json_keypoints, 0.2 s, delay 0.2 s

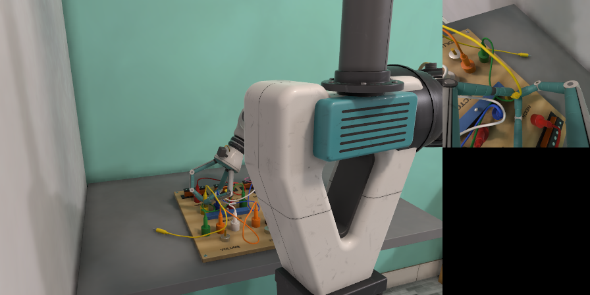R 537 -5 29, -8 64 -76, 99 13 0, 4, tips 0 -11 165, 6 4 164, -3 6 164. Base. Camera -316 320 516, 86 -40 -31, -43 -90 -1
{"arm": {"points": [547.1, -82.0, 120.7, 525.3, -6.9, 28.9, 548.9, -3.8, 28.9], "thumb": [0.0, -11.3, 165.0], "index": [5.8, 3.9, 164.2], "middle": [-2.5, 6.3, 163.8]}, "base": [0.0, 0.0, 0.000]}

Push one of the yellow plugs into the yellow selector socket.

{"arm": {"points": [547.6, -81.3, 112.8, 526.7, -5.9, 21.1, 547.8, -3.2, 21.1], "thumb": [0.0, 2.5, 156.6], "index": [-8.3, -4.1, 155.2], "middle": [7.4, -5.8, 155.8]}, "base": [-0.2, 0.0, 0.000]}
